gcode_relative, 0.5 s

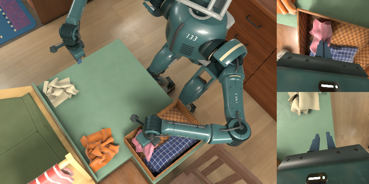R 519 -248 111, -1 0 -100, 0 -100 0, 22. L 486 261 93, -1 0 -100, -100 -1 1, 3. Base. Camera 734 437 1212, -28 -31 -91, -79 61 4

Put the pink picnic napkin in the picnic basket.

T2 G91 G1 X-8.9 Y-0.3 Z-9.9 A0.0 B0.0 C0.0 S0.0
